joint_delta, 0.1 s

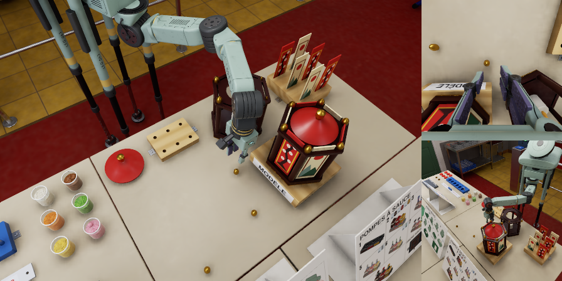R joints -12 106 91 60 75 98 61, 831 -205 108, -1 0 -100, -94 33 1, 34. Torso joints 585. Base. Camera 1018 -648 902, -30 46 -84, 82 57 2

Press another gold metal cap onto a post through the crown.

R514467520488523465506500
